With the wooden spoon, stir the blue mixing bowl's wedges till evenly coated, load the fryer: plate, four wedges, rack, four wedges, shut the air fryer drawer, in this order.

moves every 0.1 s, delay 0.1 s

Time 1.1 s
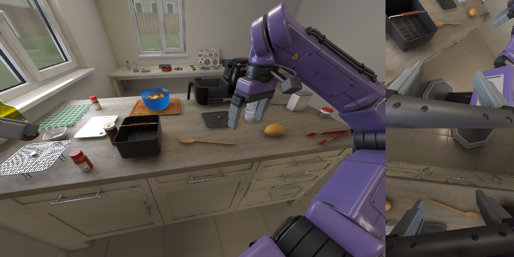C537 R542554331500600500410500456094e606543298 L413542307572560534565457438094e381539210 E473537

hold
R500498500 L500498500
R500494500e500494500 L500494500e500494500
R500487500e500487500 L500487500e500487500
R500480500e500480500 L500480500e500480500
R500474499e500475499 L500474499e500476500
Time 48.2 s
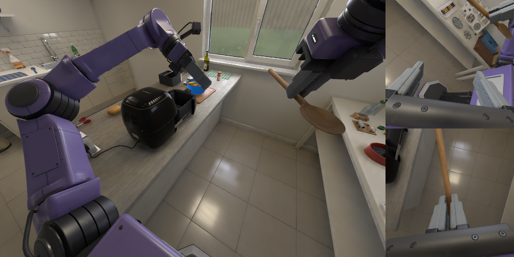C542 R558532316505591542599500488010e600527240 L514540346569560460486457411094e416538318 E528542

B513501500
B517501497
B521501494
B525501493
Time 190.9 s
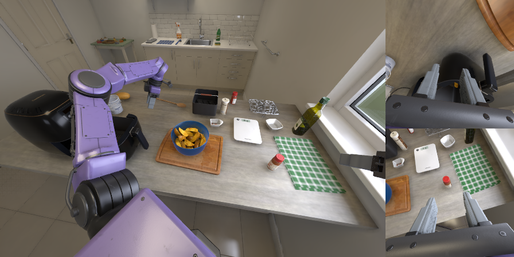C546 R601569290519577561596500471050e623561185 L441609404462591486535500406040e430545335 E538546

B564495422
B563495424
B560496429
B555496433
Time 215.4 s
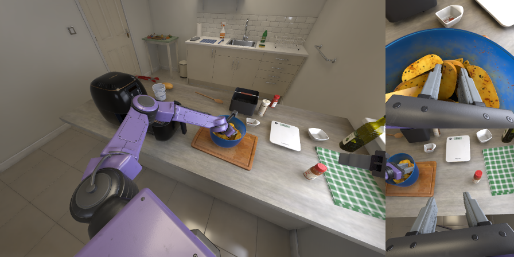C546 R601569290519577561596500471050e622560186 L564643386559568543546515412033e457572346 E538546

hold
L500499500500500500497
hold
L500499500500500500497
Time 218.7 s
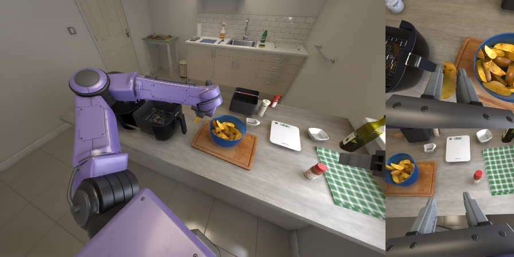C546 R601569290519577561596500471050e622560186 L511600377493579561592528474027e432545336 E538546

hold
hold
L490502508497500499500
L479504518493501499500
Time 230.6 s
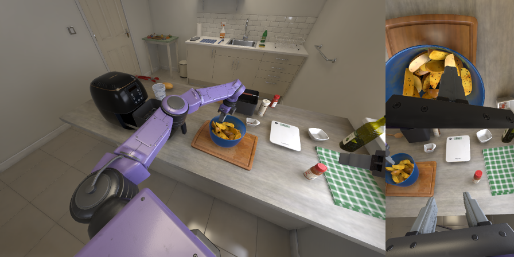C546 R601569290519577561596500471050e622560186 L545630394487599508566503575000e485568339 E538546

L498491499500501500500
L496477498501504501536
L490467496503509503500
L484467492505514505500
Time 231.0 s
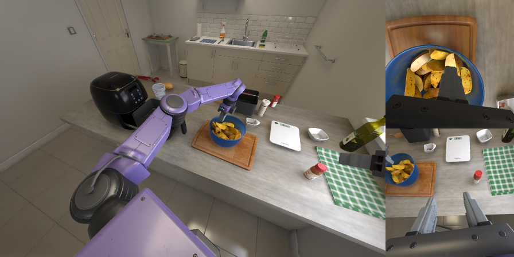C546 R601569290519577561596500471050e622560186 L544625394487599509568503574016e482564340 E538546

L480473489506518507500
L478479489506520507500
L478484490506521507500
L479487490506520507500
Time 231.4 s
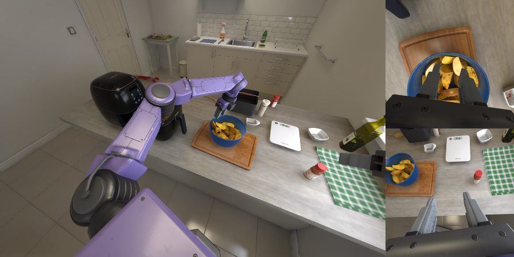C546 R601569290519577562596500471050e622560186 L537616391482596520582503557036e471556343 E538546

L479489489506520507500
L479488489506520508500
L479488489506520508500
L479488489506520507500
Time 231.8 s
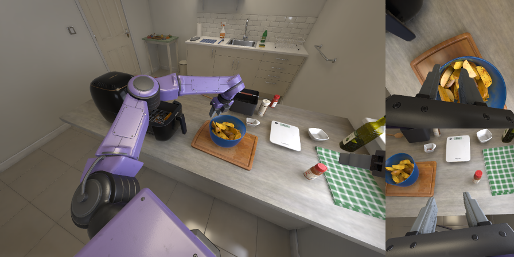C546 R601569290519577561596500471050e622560186 L529611386481592534594508532036e460551342 E538546

L480488489506521507500
L480488490507521507500
L480488490507520507500
L480488489506520507500
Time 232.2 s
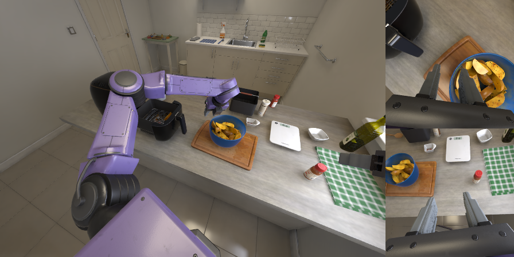C546 R601569290519577561596500471050e622560186 L523607383483588545599513511036e449547341 E538546

L481488489506520508500
L481488489506520508500
L482489489506519507500
L483489490506518506500
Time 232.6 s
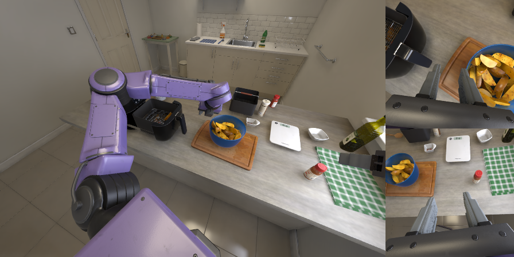C546 R601569290519577561596500471050e622560186 L515603379488582555597522487036e438545338 E538546

L487492492504514505500
hold
hold
hold
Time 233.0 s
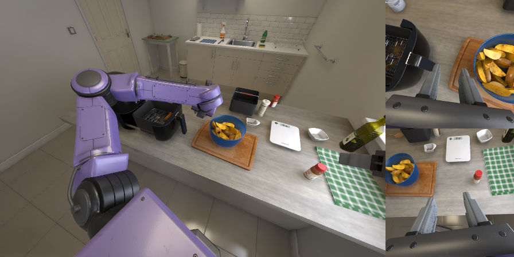C546 R601569290519577562596500471050e623560186 L512600377493579561592528474036e433545337 E538546

hold
hold
L507493498502500505500
L514487496503500510500
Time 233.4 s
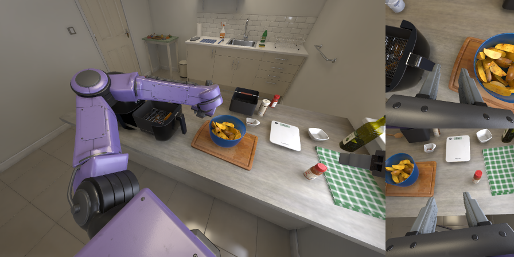C546 R601569290519577561596500471050e622560186 L512600377492579561592529474036e434545336 E538546

L521483494504500513500
L521484494503499513500
L515489495
L506495498501500504500
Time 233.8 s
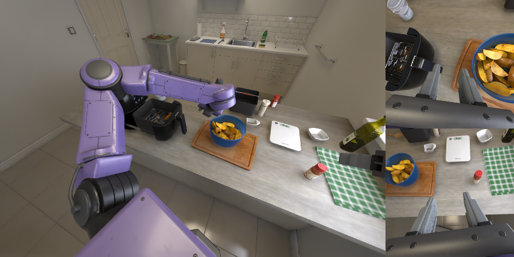C546 R601569290519577561596500470050e622560186 L518595375480574564587544476036e447536336 E538546

hold
hold
L499500500
L501500500500501500503
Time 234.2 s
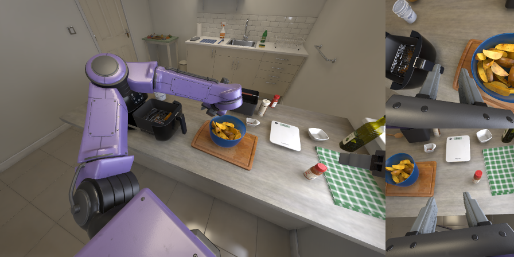C546 R601569290519577561596500471050e623560186 L519595375480574564586544476036e448536335 E538546

L503504502499506504500
L505508504498512507500
L506511506496516510500
L507512506496518511500
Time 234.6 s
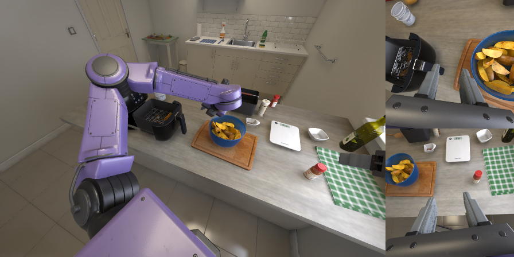C546 R601569290519577562596500471050e622560186 L520596376482574565581549468039e448537336 E538546

L508512506496519511500
L509512505496520511500
L508512505496519511500
L507513506496519511500
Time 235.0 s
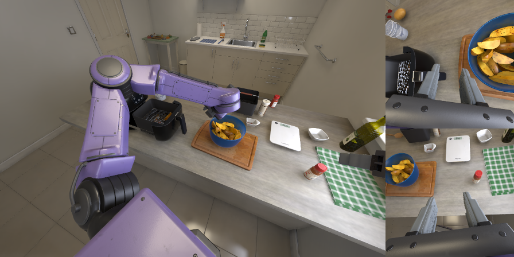C546 R601569290519577561596500471050e622560186 L523601378486575565564557448039e449538336 E538546

L507513506496519511500
L508513506496519511500
L508512506496520511500
L508512505496520511500
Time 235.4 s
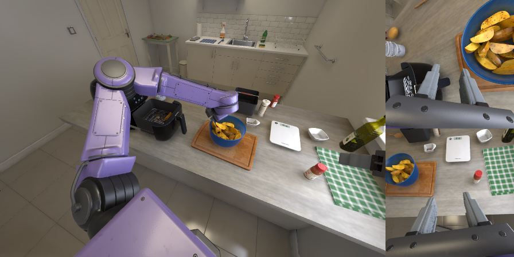C546 R601569290519577561596500471050e622560186 L526605380491576564541561433039e451539337 E538546

L508512505496519511500
L507513505496519511500
L507513506496519511500
L507513506496519511500
